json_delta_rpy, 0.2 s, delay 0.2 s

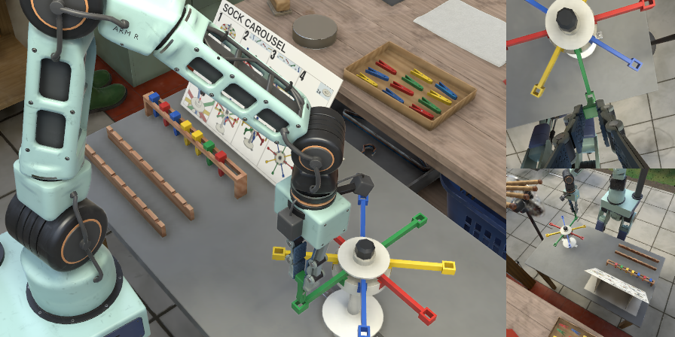R 327 -203 263, -1 0 -100, 7 -100 0, 20. Base. Camera -121 -688 1152, 41 57 -71, 82 -58 0

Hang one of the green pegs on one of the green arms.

{"arm": {"position": {"x": 0.0, "y": 0.2, "z": -19.0}, "grip": 0.00}}
